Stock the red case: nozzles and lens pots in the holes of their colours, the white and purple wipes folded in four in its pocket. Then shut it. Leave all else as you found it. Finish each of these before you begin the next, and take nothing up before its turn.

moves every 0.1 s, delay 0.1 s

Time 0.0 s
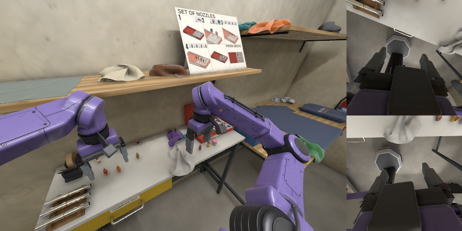C532 R524589336500600500578500562094e594576318 L445588309500600500578500562094e410535232 E462530

hold
E508510
E526535
E550568
E570596
E578607
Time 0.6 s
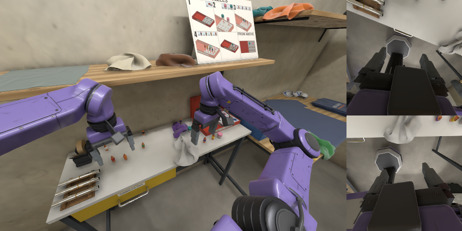C538 R532587334500600500583500556094e601573311 L452585313500600500583500556094e411533240 E466536

E569595
E547565
hold
hold
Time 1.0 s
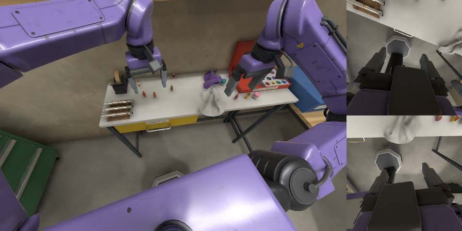C560 R562578325500600500595500531094e622564284 L478576328500600500595500531094e419524269 E483559

hold
hold
hold
hold
R500503501500500500497 L491503495500498500500
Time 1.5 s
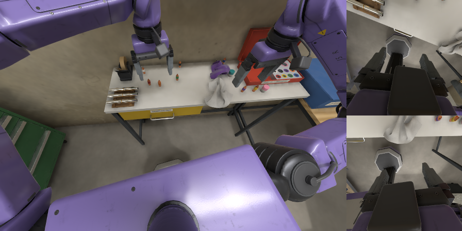C563 R565577324500600500596500527094e623563281 L482575330500600500596500527094e420523273 E485562

R500506501501500500492 L481507490500496500500
R500509502 L468512484500493500500
R499511502502500500494 L459516480500491500500
R499513503502500501500 L454518478500490500500
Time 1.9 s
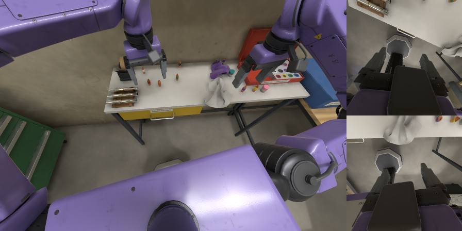C563 R565579325500600501596500527080e624564280 L474578326500600501594500533094e414523270 E485562

R500514503502500501495 L453518477499489500500
R501514503502500501500 L454518477499489500500
R501514503503500500495 L454518476499489500500
R500514503 L454518476499490500500
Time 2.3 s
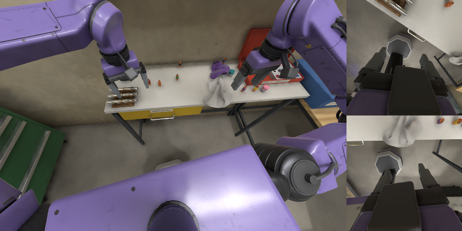C563 R565584326499600503596500527070e625566278 L458584318500600501589499545094e398526262 E485562

R500514503503500501495 L454517475499490500500
R500513503 L454516474499490501500
R501513502502500501497 L454515473499489501500
R501512502502500500500 L455514472499490501500
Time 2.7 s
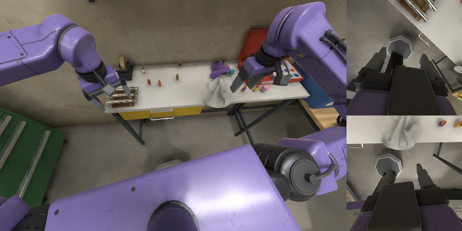C563 R565589327498600506596500527062e626567275 L442591309501600500583499556094e385530250 E485562

R501512502502500500496 L455513471499490501500
R501512502502500500500 L455513470500491501500
R502512502502500501497 L455512470500491501500
R502512502 L456512469500491500500
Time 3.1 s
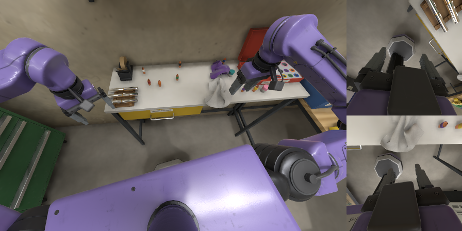C563 R565593328498600508596500527055e626568273 L426596298500600501576499565094e374537234 E485562

R502512502502500501497 L456511468499491500500
R501511502 L456511468499491501500
R501511502502500500497 L456510468499492501500
R502511502502500500500 L457511468499492501500
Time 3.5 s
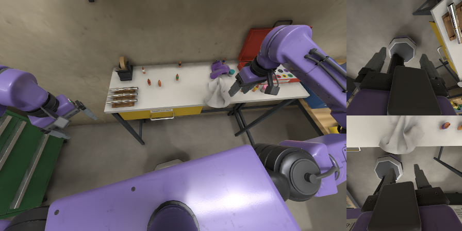C563 R566598329497599510596500527049e627570270 L410600287501600501568499573094e367551217 E485562

R502512502502500500497 L458511468499492501500
R502511502 L460511470499491501500e507556465
R501510501501500501500 L463509473498492501500e510539468
R501508501501500501500 L470507478498493501500e510520474
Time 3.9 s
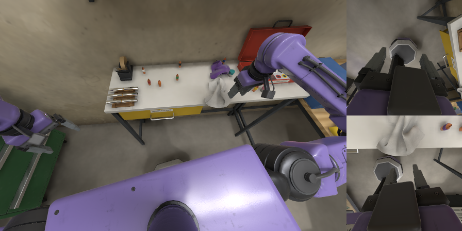C563 R567602329497599512596500527046e628571268 L396603276501600502560498580094e368575202 E485562

R501506501 L478504484e508510482
R501503501501500500500 L488502491499498501500e504503489
R501501501501500500503 L494501496499499501500
R500500500
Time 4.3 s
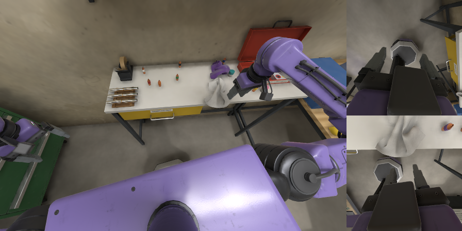C563 R567604330496599513596500527046e628572267 L389605270501600500557499582094e371581194 E485562

R500499500500500500496
hold
hold
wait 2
B500500496
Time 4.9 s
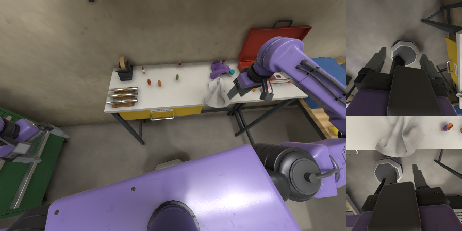C563 R567603330496599513596500527045e628572267 L389605270500600500556500583094e371580194 E485562

B500500486
B500500471
R501501499 L501500501 B500500455
R502501499 B500500441
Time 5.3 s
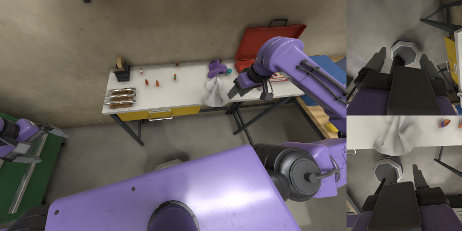C563 R567603330496599513596500527045e628572267 L389605270500600500556500583094e371580194 E485562

L501500502 B500500431
B500500425
B500500423
R501499500500501500500 B500500424
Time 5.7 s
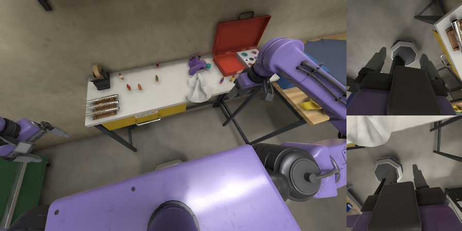C563 R567604329496599513596500527045e628572266 L389605271500600500556500583094e370580194 E485562

B500500429
R500500500 B500500437
B500500448
B500500462
